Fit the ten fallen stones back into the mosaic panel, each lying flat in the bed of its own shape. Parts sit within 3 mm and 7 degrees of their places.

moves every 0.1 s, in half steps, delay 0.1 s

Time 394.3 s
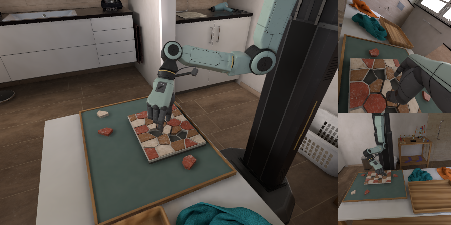C534 R497619406500600499461499408033t519520648i520592650m508553589r487548580e587572446

R542496424499542502500
R540500430499538502500
R538502434498534499500
R535504436497532501500
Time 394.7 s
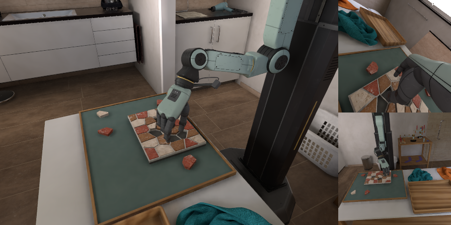C534 R506618389499600500434500425033t519520648i520592650m508553589r487548580e600572449

R534506438497532501500
R532510442498532499500
R528518447498530499500
R523520455497524501500
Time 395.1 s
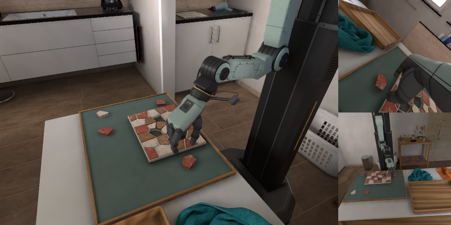C534 R513620378499600500419499441033t519520648i520592650m508553589r487548580e602572452

R515516474500512500500
R506510492500504500500
R501506498
hold
